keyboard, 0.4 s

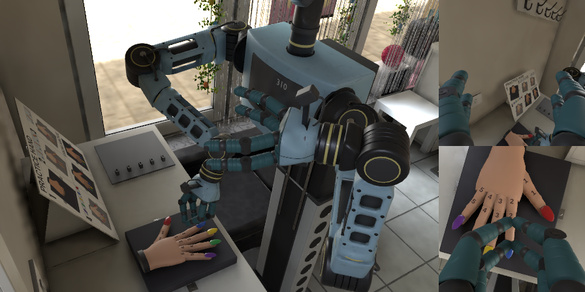R -26 823 687, -31 91 -29, -69 0 72, 0, tips 19 -6 130, 19 7 130, -19 6 130, -19 -7 130. L 35 353 478, -93 10 34, 33 -11 94, 112, tips 19 66 131, 19 -66 131, -19 -66 131, -19 66 131. Base. Camera 1804, 4 63 77, 100 -6 0

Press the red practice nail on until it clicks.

R> a32 f1 q15
